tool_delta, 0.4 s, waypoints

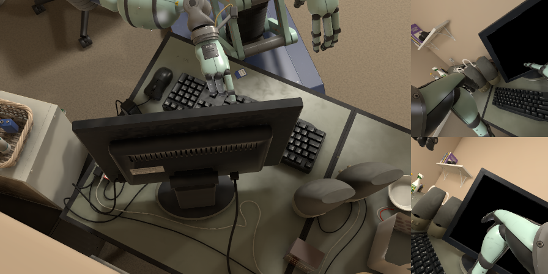R 35 1050 498, 22 81 -55, 12 -58 -81, 91, tips 14 -27 116, 22 117 119, 6 41 64, -10 38 59. L 210 911 604, 0 100 0, -33 0 94, 96, tips 15 12 123, 21 -106 124, 4 -106 125, -13 -107 122. Camera 1240, -2 94 35, 100 2 0

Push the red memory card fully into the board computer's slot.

R567514535500502496501t500499500i500500501m500500500r500500500 L500500500
